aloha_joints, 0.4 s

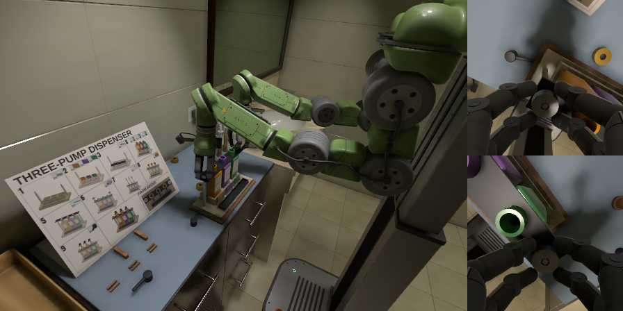R joints -25 1 78 32 125 142 -174, 510 6 179, 0 0 -100, 81 -59 0, 16, tips 18 -16 146, 18 16 146, -18 16 146, -18 -16 146. L joints 6 -15 90 35 56 -143 168, 509 242 180, 0 0 -100, 46 -89 0, 16, tips 18 16 147, 18 -16 146, -18 -16 147, -18 15 146. Torso joints 763. Base. Camera 150 773 650, 37 -77 -52, -87 -48 8
[0.101, -0.253, 1.569, 0.616, 0.975, -2.491, 2.928, 0.13, 0.018, 0.016, 0.147, 0.018, -0.016, 0.146, -0.018, -0.016, 0.147, -0.018, 0.015, 0.146, -0.443, 0.011, 1.353, 0.555, 2.177, 2.471, -3.036, 0.13, 0.018, -0.016, 0.146, 0.018, 0.016, 0.146, -0.018, 0.016, 0.146, -0.018, -0.016, 0.146, 0.763, 0.000, 0.000, 0.000]

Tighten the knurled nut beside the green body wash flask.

[0.100, -0.252, 1.546, 0.638, 0.977, -2.493, 2.923, 0.07, 0.018, 0.011, 0.147, 0.018, -0.012, 0.146, -0.018, -0.011, 0.147, -0.018, 0.011, 0.146, -0.442, 0.008, 1.365, 0.531, 2.198, 2.443, -3.002, 0.07, 0.018, -0.012, 0.146, 0.018, 0.012, 0.146, -0.018, 0.011, 0.146, -0.018, -0.012, 0.146, 0.766, 0.000, 0.000, 0.000]
